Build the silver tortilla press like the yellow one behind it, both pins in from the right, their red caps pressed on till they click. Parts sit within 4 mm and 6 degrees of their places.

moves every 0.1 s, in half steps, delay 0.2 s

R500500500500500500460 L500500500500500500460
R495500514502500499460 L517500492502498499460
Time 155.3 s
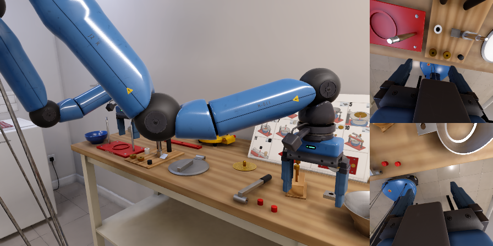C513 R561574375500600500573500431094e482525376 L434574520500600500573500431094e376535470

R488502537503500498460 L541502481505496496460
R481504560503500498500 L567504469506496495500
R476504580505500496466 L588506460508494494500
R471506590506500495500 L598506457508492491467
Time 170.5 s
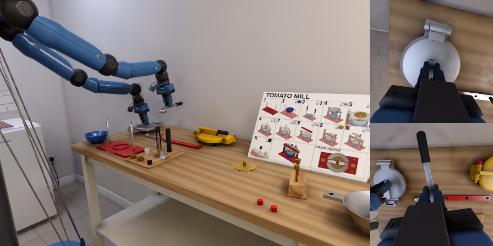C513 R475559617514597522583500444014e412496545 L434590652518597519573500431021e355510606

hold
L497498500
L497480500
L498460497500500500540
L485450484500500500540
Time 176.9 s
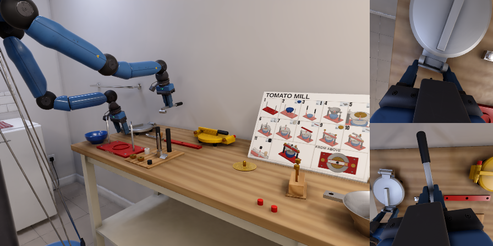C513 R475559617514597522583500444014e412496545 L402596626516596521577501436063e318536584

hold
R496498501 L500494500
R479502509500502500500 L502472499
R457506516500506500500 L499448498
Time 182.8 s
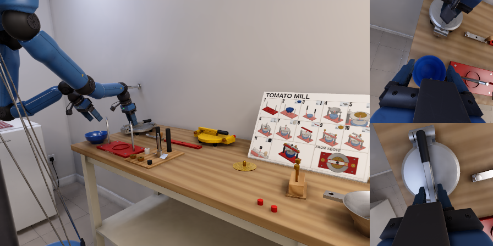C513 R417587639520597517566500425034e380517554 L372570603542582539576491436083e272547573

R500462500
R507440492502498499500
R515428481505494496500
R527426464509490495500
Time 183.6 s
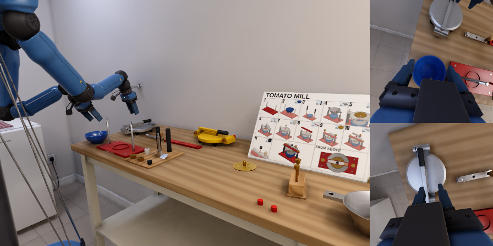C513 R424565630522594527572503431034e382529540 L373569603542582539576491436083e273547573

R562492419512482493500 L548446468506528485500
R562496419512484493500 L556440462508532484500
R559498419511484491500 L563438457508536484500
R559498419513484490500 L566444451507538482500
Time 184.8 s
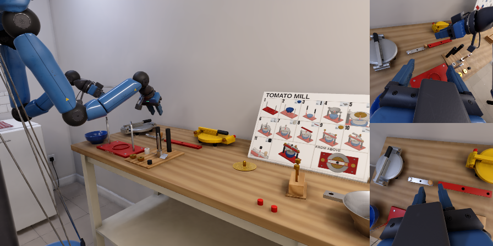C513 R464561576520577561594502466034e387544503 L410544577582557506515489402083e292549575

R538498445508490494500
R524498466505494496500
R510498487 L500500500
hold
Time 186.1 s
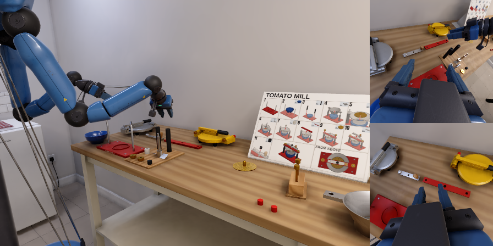C513 R475561561517571569597500476034e392543498 L410543576583556505514488402083e292549575

B500495500
B500490500
B500485500
B500480500
B501476500
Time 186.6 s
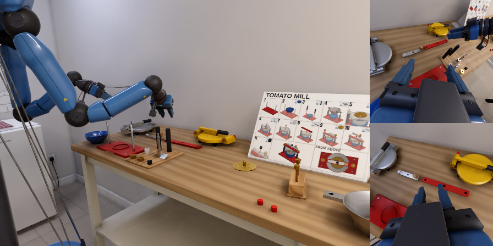C513 R476560559517571568597500476034e394543495 L412543574583556504514488402083e294549572

B501472500
B501468500
B500463500
B501459500
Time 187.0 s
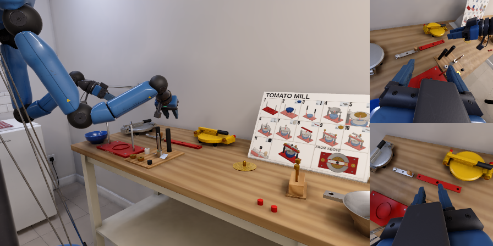C513 R483560550517571569597500476034e402543485 L419543565583556505514488402083e302549562

B501456500
B501453500
R502500499 B500450500
L500500500 B501448500
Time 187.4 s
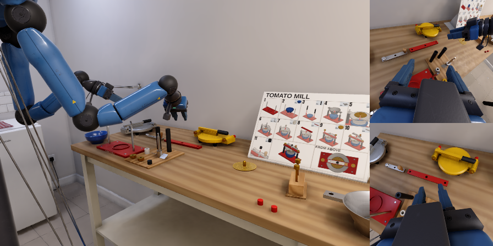C513 R495560535517571569597500476034e413543470 L431543550583556505514488402083e314549547

B501446500
B501443500
B501441500
B501441499
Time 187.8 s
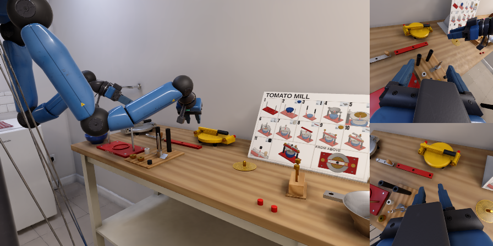C513 R509560516517571569597500476034e428543450 L445543531583556505514488402083e329549527

B501440499
B501440500
B501440500
B501440500
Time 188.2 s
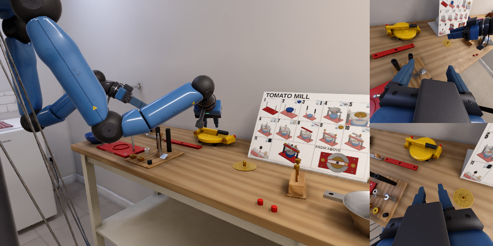C513 R526560494517571569597500476034e445543429 L462543509583556504513488402083e345549506

B501441500
B501443500
B501445500
B501447500
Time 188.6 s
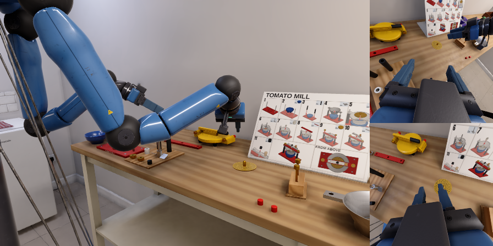C513 R542561473517571569597500476034e461543408 L478543488583556505514488402083e361549485

B501449500
B501452500
B501455500
B501458500
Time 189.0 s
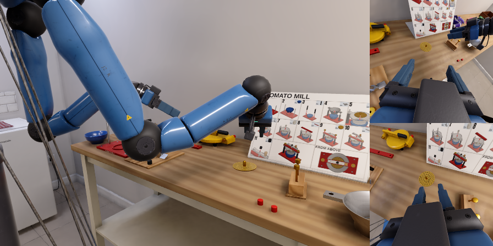C513 R556561454517571569597500476034e475543390 L492543470583556505514488402083e375549466

B501462500
B501466500
B501471500
B500475500
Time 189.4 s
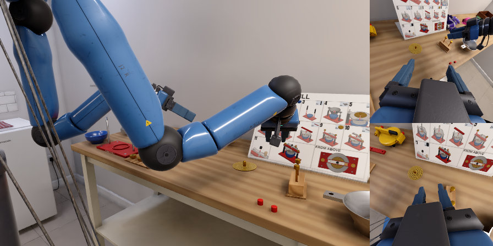C513 R568561439517571569597500476034e485543376 L503543455583556505514488402083e386549453

B500480500
B500484500
B500489500
B500494500
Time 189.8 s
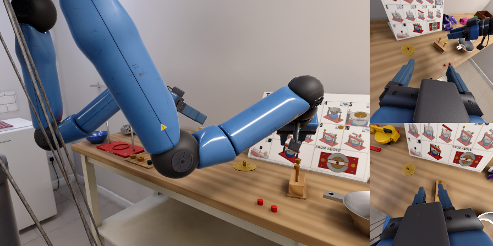C513 R574561431517571569597500476034e491543368 L510543447583556505514488402083e391549445

hold
hold
R501514502 L513514490501508502460
R506530498 L530532477504516505460
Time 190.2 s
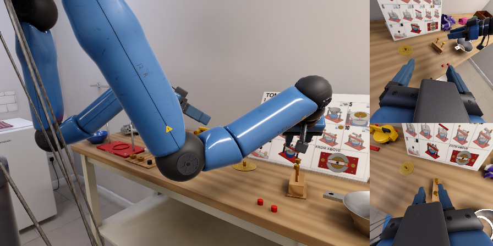C513 R575561429517571569597500476034e492543367 L511543445583556505514488402083e392549444

R511534494500498500500 L546548462505522506460
R511530494 L557556453508528507500
R506516498 L559560452509532508500
R500504500 L557560453506532508467
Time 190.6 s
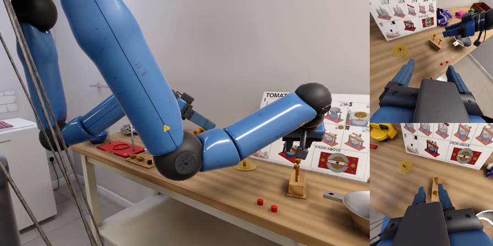C513 R576566429517571569597500477034e492543367 L519552439581559495501491400080e400549444

L556560454506530508500
L556560454506530508500
L557562453506532508500
L556562454508532507500
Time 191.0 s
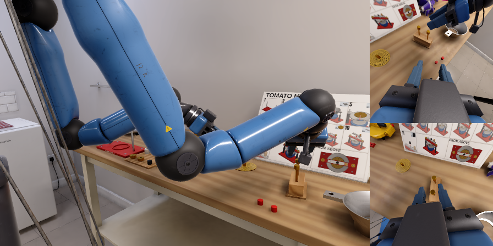C513 R577568429517571569597500477034e492543367 L532565428574564480477496403043e413548443

L549564459508528507500
L537566466505522506500
L522558480502514503500
L509544493
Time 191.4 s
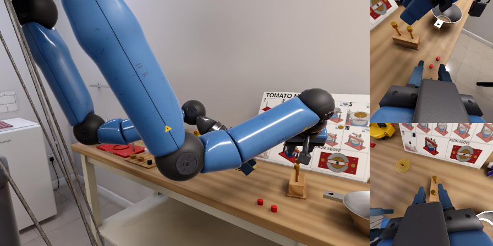C513 R577568429517571569597500477034e492543367 L544580419565569468457500410039e427544442

L502524499
L497508500501500502500
hold
L500498500500500500500
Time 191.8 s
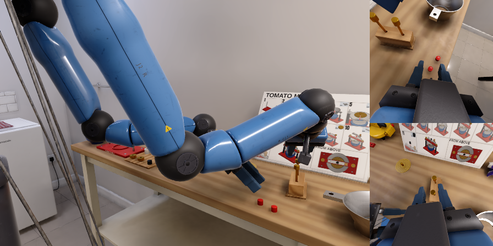C513 R577568429517571569597500477034e492543367 L546588417562571466453500412039e429543442

R501504502 L502502499
R502520506497500500500 L506520495
R501538512494500499500 L510538490
R501546512494500499500 L511544491
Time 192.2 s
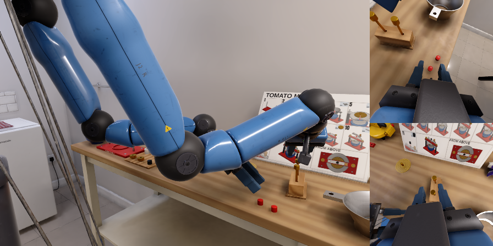C513 R577569429517571568597500477034e492543367 L546589417562571466453500412039e430542442

R505542509 L511540494
R502524506 L505524496
hold
hold
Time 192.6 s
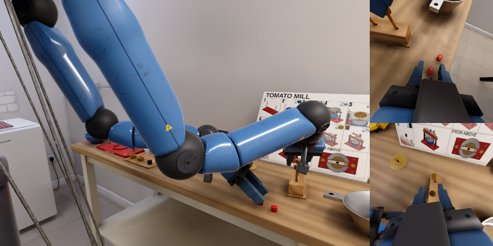C513 R578578432517573566597499477034e492542368 L548598415562571466453500412039e433541441

R499498498500500500466 L497498500500500500460
hold
R500500500
hold
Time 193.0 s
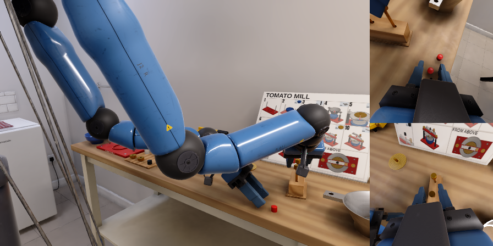C513 R578578431517573566597499477034e492543368 L548598415562571466453500412039e433541441

hold
L500500500
hold
hold
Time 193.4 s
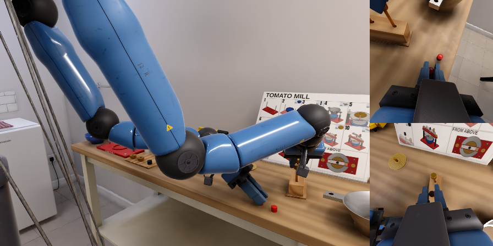C513 R578578432517573566597499477015e492543368 L548598415562571466453500412015e433541441

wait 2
R500476500 L500474500
R500454500 L499448506497496502500
R500444500 L494434522486484508500
R495440496501502502500 L488432537474472515500
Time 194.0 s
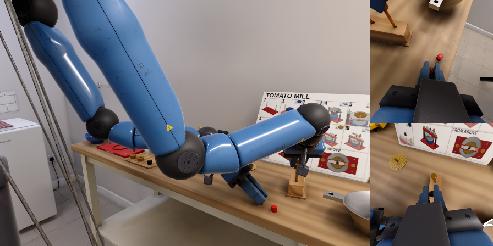C513 R578573431517573566597499477014e493542368 L548592415562571467454499411015e432541441

R478432482501516512500 L486434547466464521500
R461428462504530525500 L486440551463460524500
R452424451505538532500 L485442552461460525500
R452426444503542536500 L484442551461460525500
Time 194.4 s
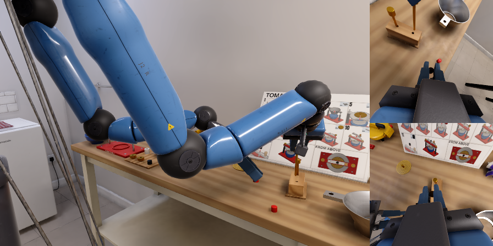C513 R575561429518573565595505468014e491543367 L546579424561572466476475406015e430542444

R463432433505544539500 L485440552463460524500
R478444423506546541500 L488440553463458524500
R512468425505548542500 L488442553463458524500
R547488436505548542500 L488444550463462524500
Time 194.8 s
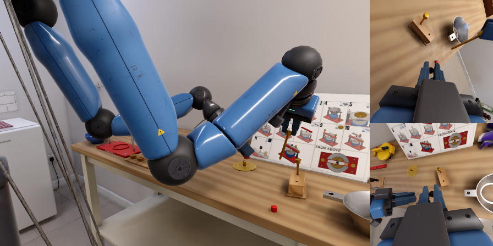C513 R565545415518576562574530441014e490544363 L542566436559572463512447416015e431542449

R575498470503548540500 L491456540470470520500
R588502505502546539500 L494468528478476514500
R577500524503536530500 L497482515
R554498527503526520500 L499494506497498502500
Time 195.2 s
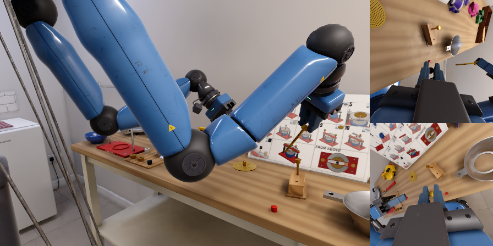C513 R577542405516580558535551421014e503538363 L540555445557572460542433438015e433541453

R528498516502514509500
hold
hold
R499500498500500500500
